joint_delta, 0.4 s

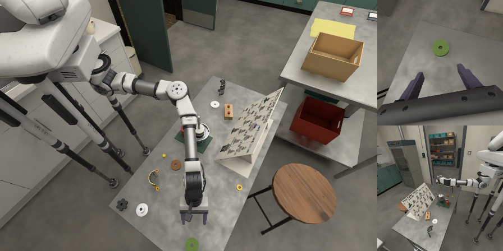R joints 11 93 106 78 80 45 6, 629 -566 84, -2 -51 -86, -100 3 1, 77. Torso joints 677. Base. Camera 646 -635 928, -3 54 -84, 100 -2 -5

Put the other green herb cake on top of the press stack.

R607419467340490450587500 B500500500
